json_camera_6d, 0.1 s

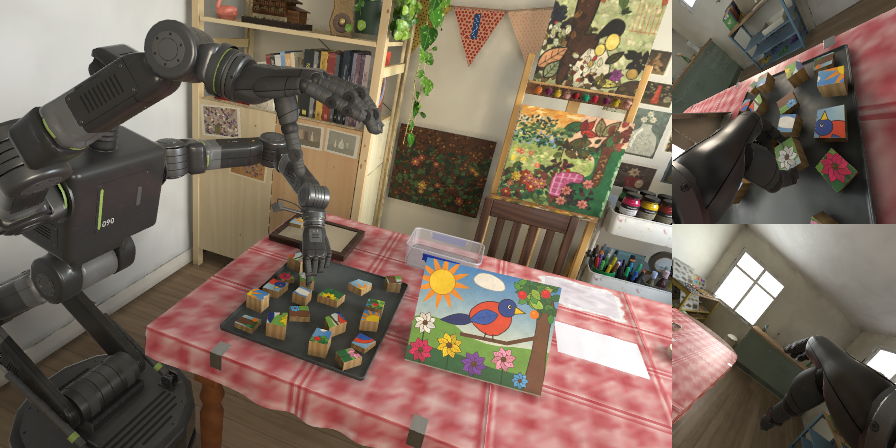R -1 -99 589, 51 84 19, 83 -42 -37, 96, tips 15 -12 123, 21 106 124, 4 106 125, -13 107 122, -28 104 102. L -80 145 1268, -12 90 41, -20 -43 88, 25, tips 15 -18 124, 15 -74 125, 7 -44 68, -10 -40 61, -21 -40 55. Base. Camera 702, 12 -90 -41
{"right": {"position": [-0.001, -0.099, 0.589], "rotation": [0.228, -0.341, 0.912, 0.829, -0.424, -0.365], "gripper": 0.096, "thumb": [0.015, -0.012, 0.123], "index": [0.021, 0.106, 0.124], "middle": [0.004, 0.106, 0.125], "ring": [-0.013, 0.107, 0.122], "little": [-0.028, 0.104, 0.102]}, "left": {"position": [-0.080, 0.145, 1.268], "rotation": [-0.973, -0.028, -0.229, -0.195, -0.427, 0.883], "gripper": 0.025, "thumb": [0.015, -0.018, 0.124], "index": [0.015, -0.074, 0.125], "middle": [0.007, -0.044, 0.068], "ring": [-0.010, -0.040, 0.061], "little": [-0.021, -0.040, 0.055]}, "base": [0.000, 0.000, 0.000]}

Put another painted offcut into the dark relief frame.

{"right": {"position": [-0.001, -0.099, 0.588], "rotation": [0.227, -0.341, 0.912, 0.829, -0.424, -0.365], "gripper": 0.096, "thumb": [0.015, -0.012, 0.123], "index": [0.021, 0.106, 0.124], "middle": [0.004, 0.106, 0.125], "ring": [-0.013, 0.107, 0.122], "little": [-0.028, 0.104, 0.102]}, "left": {"position": [-0.076, 0.109, 1.260], "rotation": [-0.975, -0.032, -0.221, -0.187, -0.427, 0.885], "gripper": 0.010, "thumb": [0.016, -0.037, 0.120], "index": [0.017, -0.055, 0.121], "middle": [0.007, -0.044, 0.066], "ring": [-0.010, -0.041, 0.058], "little": [-0.021, -0.040, 0.053]}, "base": [0.000, 0.000, 0.000]}
